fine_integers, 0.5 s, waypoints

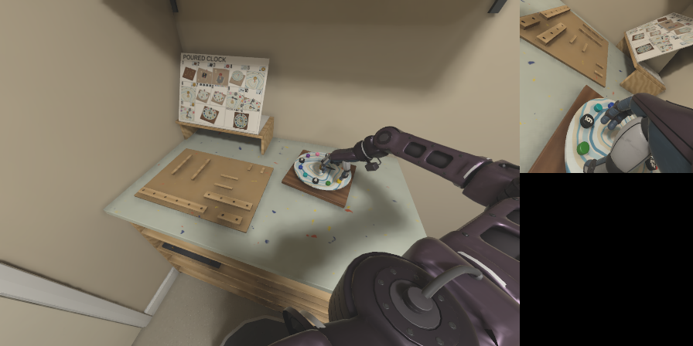R 345 -513 104, 3 1 -100, 95 30 4, 49, tips 13 7 104, 20 68 105, 5 68 105, -8 34 54, -18 33 49. Base. Head -34 44. Camera 118 -50 532, 60 -40 -69, -56 -83 0
34528,-51328,10382,18473,25177,485,4895,1272,664,10427,1972,6794,10539,492,6845,10522,-799,3412,5402,-1766,3282,4923,0,0,0,-5910,7603

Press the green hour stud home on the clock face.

32087,-55166,19610,18478,25190,507,4555,1289,984,10446,1969,6792,10539,488,6859,10518,-798,3401,5558,-1768,3266,4982,0,3,-1,-5907,7602
